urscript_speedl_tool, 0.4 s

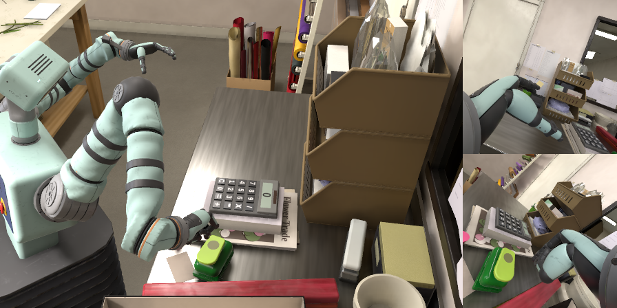R -56 791 698, 25 94 24, 67 -34 66, 0, tips 18 37 67, 14 40 105, 5 36 63. L -221 696 1299, 50 25 -83, -85 31 -42, 81, tips 13 10 103, 18 -89 104, 3 -89 105. Camera 951, 0 63 78, 100 0 0

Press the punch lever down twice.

speedl(in_tool([0.023, 0.014, 0.026, -0.06, 0.01, 0.00]), a=5) # right
rq_move(255) # right
set_thumb([0.000, 0.000, 0.000]) # right
set_index([0.000, 0.000, 0.000]) # right
set_middle([0.000, 0.000, 0.000]) # right
speedl(in_tool([0.000, 0.000, -0.002, 0.00, 0.00, 0.00]), a=5) # left
rq_move(0) # left
set_thumb([0.000, 0.000, 0.000]) # left
set_index([0.000, 0.000, 0.000]) # left
set_middle([0.000, 0.000, 0.000]) # left
